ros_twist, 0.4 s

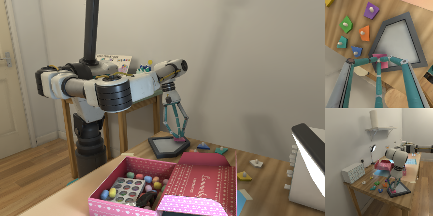R 476 166 43, 28 2 -96, -96 -6 -28, 8, tips 0 -11 199, 9 5 199, -9 5 199. Camera 1061 -609 462, -63 72 -29, 75 66 -1

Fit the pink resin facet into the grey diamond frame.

twist: {linear: {x: 0.004, y: 0.011, z: -0.011}, angular: {x: 0.00, y: 0.00, z: 0.00}}
gripper: {position: 0.000}
thumb: {thumb_x: 0.000, thumb_y: 0.000, thumb_z: 0.000}
index: {index_x: 0.001, index_y: -0.002, index_z: -0.001}
middle: {middle_x: 0.000, middle_y: 0.000, middle_z: 0.000}
